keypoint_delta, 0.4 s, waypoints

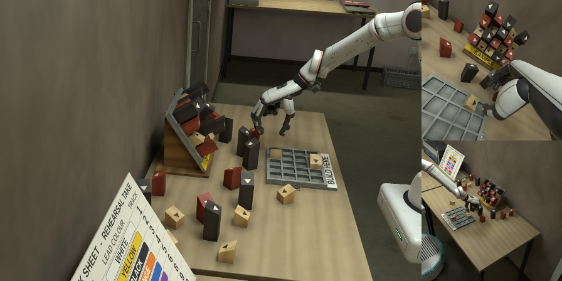R 264 701 1559, -2 100 -1, -99 -2 12, 55, tips 21 28 177, 34 104 178, 9 104 178, -15 58 89, -31 56 81. Base. Camera 814, 3 44 90, 100 -6 0

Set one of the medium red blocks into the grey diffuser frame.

R452497584497499500507501508t500500499i500500500m500500501r500499504l502499503 B500500500
